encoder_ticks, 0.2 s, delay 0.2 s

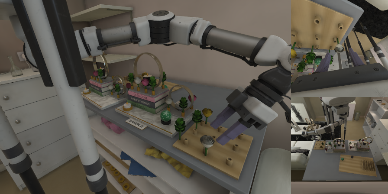R joints 58 99 111 70 52 102 -38, 222 -499 100, -4 58 -82, -100 -8 0, 58. Torso joints 664. Base. Camera -133 -405 351, 88 26 -39, 25 -96 -7
2708,3180,3309,2849,2637,3210,1617,58,664,0,0,2048

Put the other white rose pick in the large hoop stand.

2699,3178,3310,2866,2641,3198,1613,58,664,0,0,2048
